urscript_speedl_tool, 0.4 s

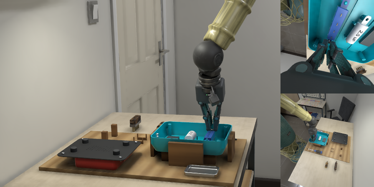R 209 385 1367, 10 94 32, -96 0 30, 8. Base. Camera 1339, -1 20 98, 100 4 0

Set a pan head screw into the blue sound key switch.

speedl(in_tool([0.000, 0.001, 0.003, 0.00, 0.00, 0.00]), a=5)
rq_move(254)
set_base([0.000, 0.000, 0.000])
